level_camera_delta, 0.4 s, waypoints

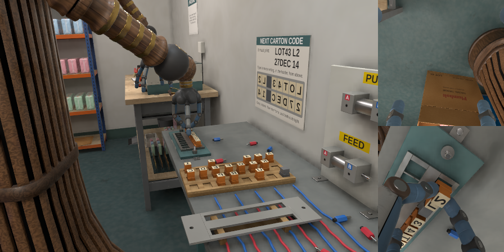R -24 390 1286, 0 100 0, 100 0 3, 15, tips 0 -18 178, 116 0 177, 0 17 178, -116 0 177. L -213 249 1605, 0 100 0, 93 0 -37, 195, tips 0 110 179, 110 0 179, 0 -110 179, -110 0 179. Base. Camera 1271, -1 30 96, 100 5 0

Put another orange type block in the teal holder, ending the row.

R500506500500500500485t500511494i501500500m502484491r500500500 L500500500 B500500500
